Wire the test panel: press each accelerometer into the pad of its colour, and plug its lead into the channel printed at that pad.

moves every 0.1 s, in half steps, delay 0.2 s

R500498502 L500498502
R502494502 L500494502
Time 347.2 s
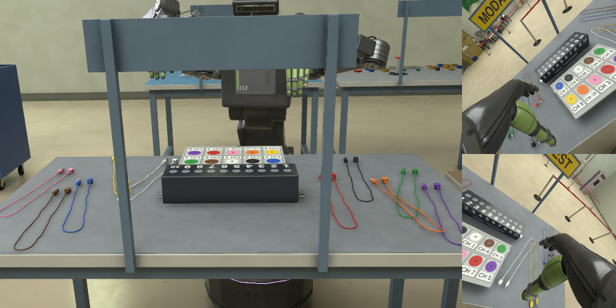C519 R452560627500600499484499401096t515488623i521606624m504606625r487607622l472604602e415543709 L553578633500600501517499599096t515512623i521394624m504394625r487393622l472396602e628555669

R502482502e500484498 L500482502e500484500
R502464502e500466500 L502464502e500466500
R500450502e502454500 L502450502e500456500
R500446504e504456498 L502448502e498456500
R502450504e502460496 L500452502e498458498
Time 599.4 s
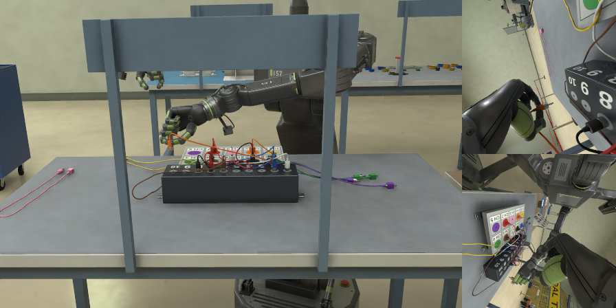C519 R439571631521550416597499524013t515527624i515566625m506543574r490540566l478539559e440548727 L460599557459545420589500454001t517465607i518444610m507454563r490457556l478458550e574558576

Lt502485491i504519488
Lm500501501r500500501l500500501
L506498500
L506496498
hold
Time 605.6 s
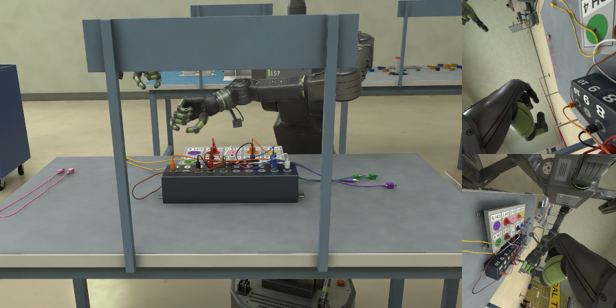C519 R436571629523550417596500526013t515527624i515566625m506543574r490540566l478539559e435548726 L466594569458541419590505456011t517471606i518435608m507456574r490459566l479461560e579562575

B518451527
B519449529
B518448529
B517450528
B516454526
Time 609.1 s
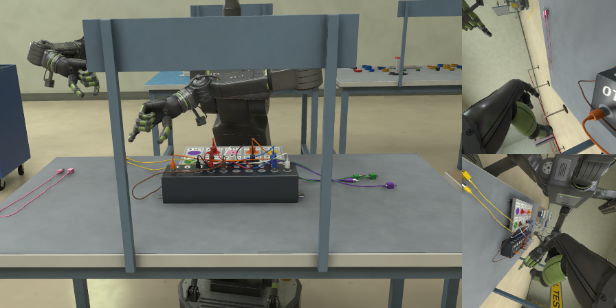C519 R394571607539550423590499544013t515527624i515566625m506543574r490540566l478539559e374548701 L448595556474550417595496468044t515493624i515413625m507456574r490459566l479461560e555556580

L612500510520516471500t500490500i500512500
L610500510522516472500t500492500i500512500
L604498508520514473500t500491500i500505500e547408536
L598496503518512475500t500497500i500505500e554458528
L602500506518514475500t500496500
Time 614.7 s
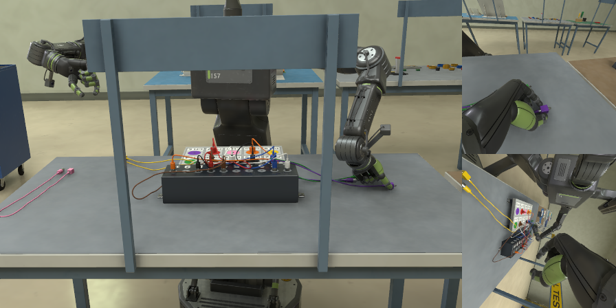C519 R394571607539550423590499544013t515527624i515566625m506543574r490540566l478539559e374549701 L614636570564577499499500400006t516469625i516439626m507456574r490460566l479461560e605554595

Lt500494498i501507498
Lt501485495i503515494m500500498r500500497l500500498
Lt502477490i504523489m500500497
L502498502t502475490i504523489m500500497r500500497l500500497
L502482504t502474490i504523490m500500497r500500497
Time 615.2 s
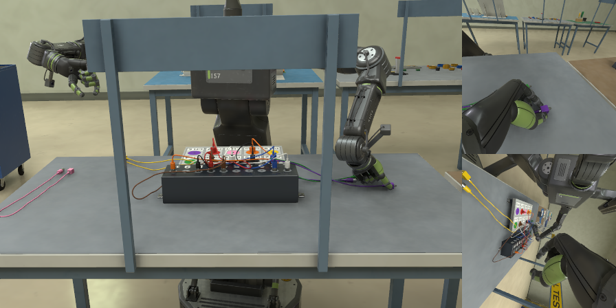C519 R394571607539550423590499544013t515527624i515566625m506543574r490540566l478539559e374549701 L614636570564577499499500400003t516467625i516442626m507456573r490460565l479461559e605554595

L500460504t501479493i502519492m500500497l501500497
L487434507499498508500t501487496i502512496m500500497r500500497
L473414514499498518500t501488496i502511496m500500497r500500497l500499498
L465402517500500524500t502487496i501513495m500500497l500500498
L460398519500500526500t502484495i502516494m500500497r499499497l500500498e535458537
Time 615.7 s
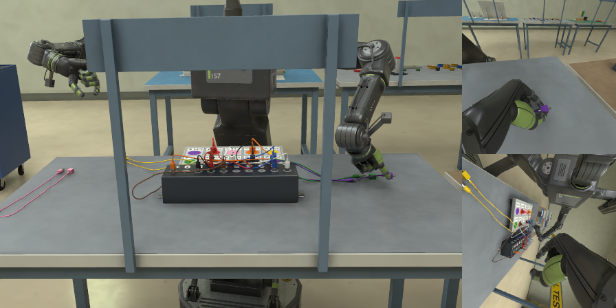C519 R394571606539550423590499544013t515527624i515566625m506543574r490540566l478539559e374549701 L612626571561579500500500400002t515466624i517442626m507456568r491460561l480461555e609550597

L452402522500498528500t502482494i503519493m500500497l500499498e529462534
L444408524500498530500t503479493i504521492m500500497e520462528
L434422529500498530500t503477491i504523490m500499498r500499498l500499499e512466521
L423436534502498530500t503475490i504524489l500499499e507474515
L413456538502498532500i500525488r500499499e502484506
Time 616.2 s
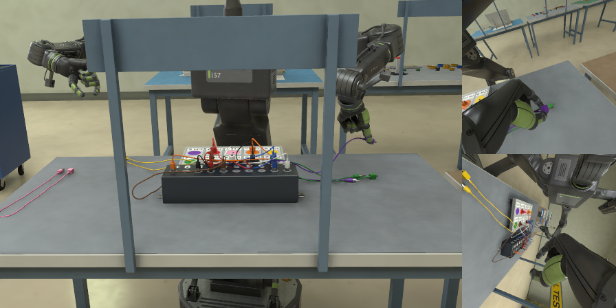C519 R394571607539550423590499544013t515527624i515566625m506543574r490540566l478539559e374548701 L598601576538593499500499400002t516466624i519442626m507456563r490459557l479459552e618539607

L405474539500498532500t505476491r500498499
L403488541500498530500i505524489
L402496543500500528500
L401500543500500528500
L401500543500498528500e483494483
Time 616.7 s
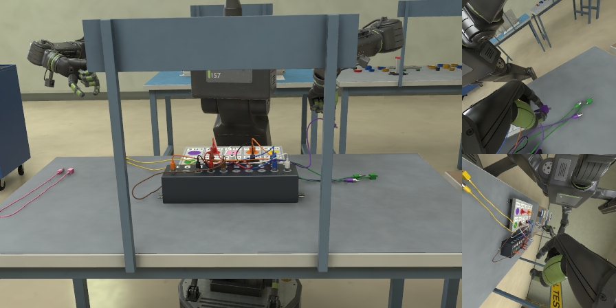C519 R394571607539550423590499544013t515527624i515566625m506543574r490540566l478539559e374548701 L572592586511599499501498400002t516466624i516442626m507455563r490457556l478458551e619535609

L401500541502498530500e483492483
L401502541502498530500e478494478
L401502543500498530500
L401502543500498530500
L401502543500498530500
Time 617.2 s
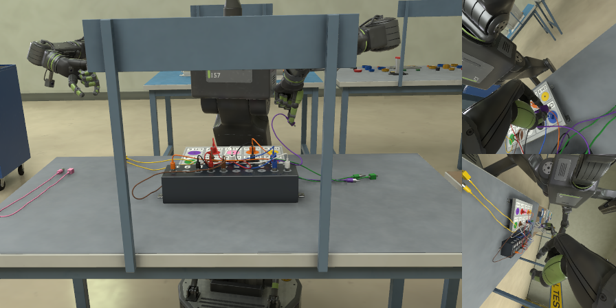C519 R394571607539550423590499544013t515527624i515566625m506543574r490540566l478539559e374548701 L544592597486599499502499400002t516466625i516442626m507455563r490457556l478458551e614533604

L399502540500498530500e464502469
L399502540500500530500e460500467
L401500541500500530500e453508464
L401502541500498530500e451512464
L401502543500498530500e445514464
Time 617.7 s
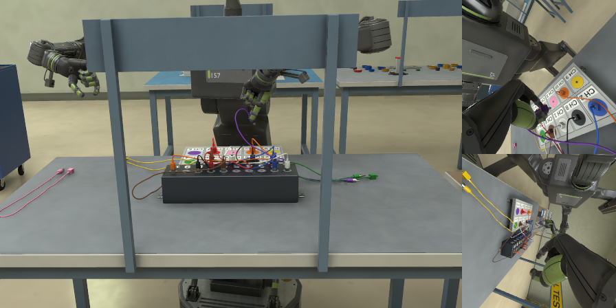C519 R394571607539550423590499544013t515527624i515566625m506543574r490540566l478539559e374548701 L516593608461592498503499400002t517466625i516442626m507455563r490457556l478458551e605534596

L401502541500498530500e443518464
L401502543500500530500e432518465
L401506541500500530500e426522466
L401514541500498532500e428532468
L421536532500498532500e446548476
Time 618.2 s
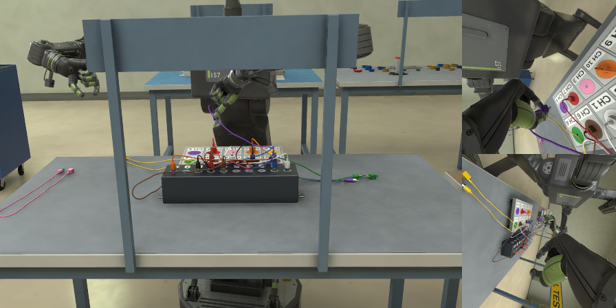C519 R394571607539550423590499544013t515527624i515566625m506543574r490540566l478539559e374548701 L491593618441581497504499400002t517466625i516442626m507455563r490457556l478458551e590536587

L452566520500498528500
L479570510500498520500
L496554506499500510500
L500530502t501476490i504523490
L500510502t501483494i503516494
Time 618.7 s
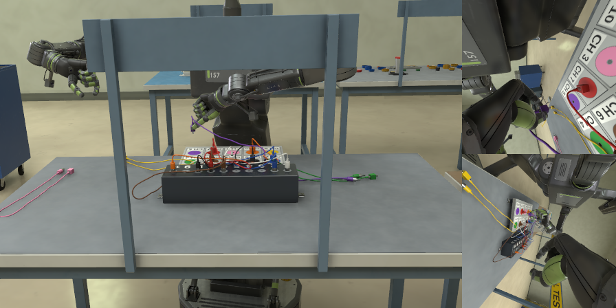C519 R394571606539550423590499544013t515527624i515566625m506543574r490540566l478539559e374548701 L473605625424564496506501400002t517466625i516442626m507455563r490457556l478458551e578550582

Lt500488496i502511496
hold
hold
L504508500504500500500
L504522500510500501500
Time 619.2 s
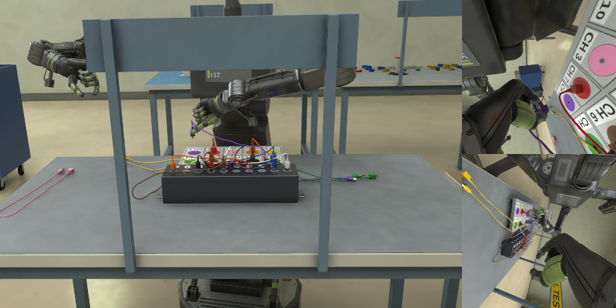C519 R394571607539550423590499544013t515527624i515566625m506543574r490540566l478539559e374548701 L472608625423564496505500400003t516466624i516442626m507455563r490457556l478458551e578554582

L504532498512500503500
L502538498510500503500e505546508
L502538500506500500500
L502528502
L502518502
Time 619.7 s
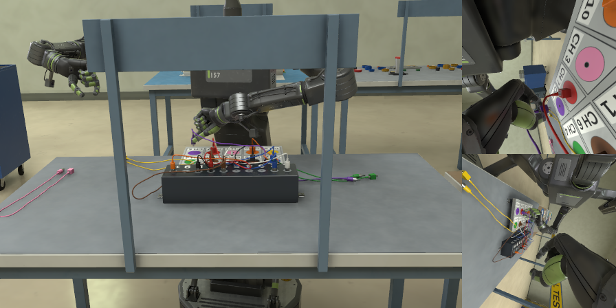C519 R394571607539550423590499544013t515527624i515566625m506543574r490540566l478539559e374548701 L473615624422563501505508400003t516466624i516441626m507455563r490457556l478458551e580563584

L502512502
L502512502
L502510500
L504506500t500488497i502513496
Lt501486496i502516495
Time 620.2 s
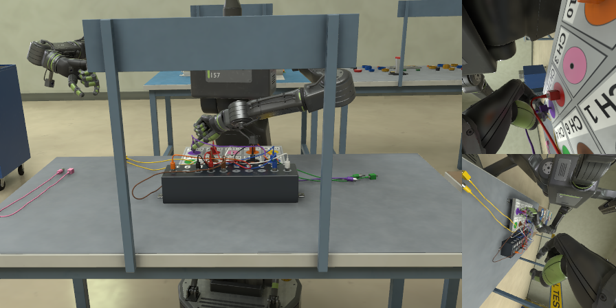C519 R394571607539550423590499544013t515527624i515566625m506543574r490540566l478539559e374548701 L473620625422563502505509400003t515466624i516441626m507455563r490457556l478458551e579568584

Lt502484494i503518493
Lt503481493i504522491
Lt504478491i505525489
L502496502t504476491i505526489
L502484502
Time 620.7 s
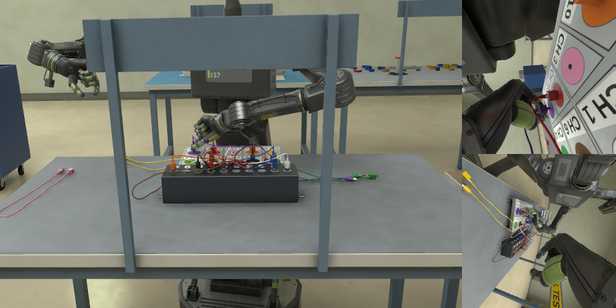C519 R394571607539550423590499544013t515527624i515566625m506543574r490540566l478539559e374548701 L473620625422563502505509400002t514465624i516441626m507455563r490457556l478458551e579568585

L502474500i505525489
L502470500t502483494i503518493
L502470502t501488497i502513496
L504470504e498474494
L504478502
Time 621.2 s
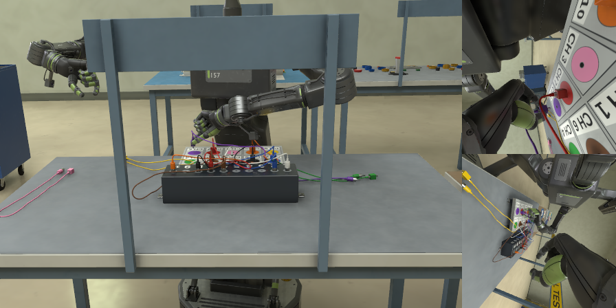C519 R394571607539550423590499544013t515527624i515566625m506543574r490540566l478539559e374548701 L473616624423563501505508400002t515466624i516442626m507455563r490457556l478458551e580566584

hold
hold
hold
L502504500506500502500
L504512500512500503500
L506518498516500501500
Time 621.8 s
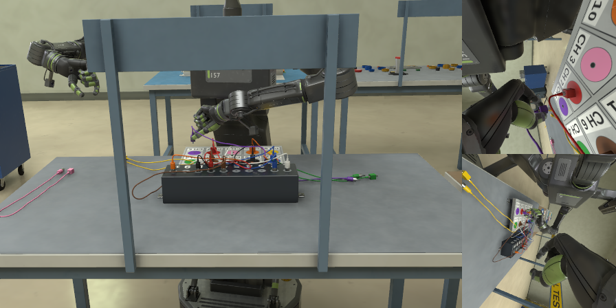C519 R394571607539550423590499544013t515527624i515566625m506543574r490540566l478539559e374548701 L473612625423563501505508400003t514466625i516441626m507455563r490457556l478458551e580562583

L504518498516500501500
L502520500
L502522502
L504518502500500500500
L504514500
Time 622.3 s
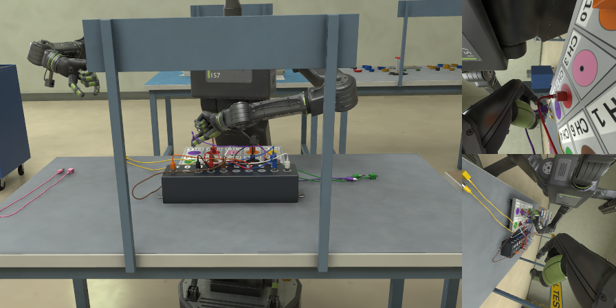C519 R394571607539550423590499544013t515527624i515566625m506543574r490540566l478539559e374548701 L473616624422562509505520402003t514466625i516441626m507455563r490457556l478458551e582572587

L502510500
L502508502
L502506502t503485496i503516495
Lt503483494i503518493
Lt504481494i504521492
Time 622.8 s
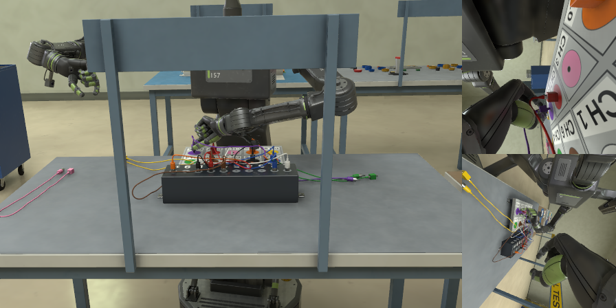C519 R394571607539550423590499544013t515527624i515566625m506543574r490540566l478539559e374548701 L473620625422562509505520402003t513466625i516441626m507455563r490457556l478458551e582575587

Lt504479492i504524490
Lt505476490i505527488
L502498500t506475490i503528487
L502488500
L502480500t507482494i503522491e498484494
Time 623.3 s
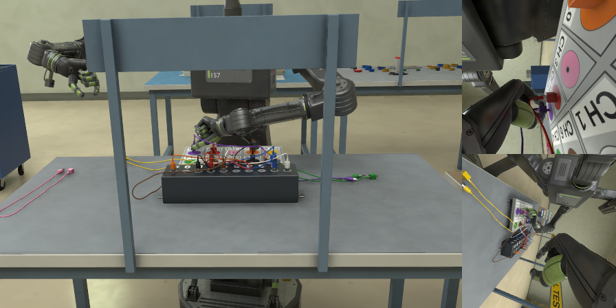C519 R394571607539550423590499544013t515527624i515566625m506543574r490540566l478539559e374548701 L473621625422562509505520402000t510463624i519441627m507455563r490457556l478458551e582575588

L502478502t506488497i502515495e498484494
Le500490496
hold
hold
hold
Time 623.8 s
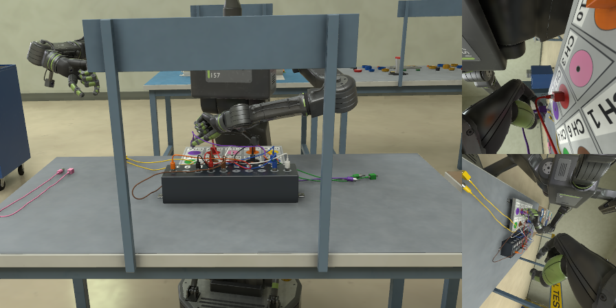C519 R394571607539550423590499544013t515527624i515566625m506543574r490540566l478539559e374548701 L473618625422562509505520402002t511466625i516441626m507455563r490457556l478458551e582572587

L504502502496500502500
L504504502492500501500
L504504502490500501500
L504506502492500501500
L504508500
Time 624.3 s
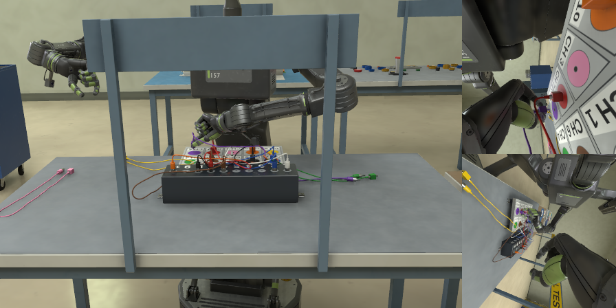C519 R394571607539550423590499544013t515527624i515566625m506543574r490540566l478539559e374548701 L473618625422562507505517402003t512466625i516442626m507455563r490457556l478458551e582572586

L502510500
L502510500
L502508502
L502504502
Lt505484495i503517494
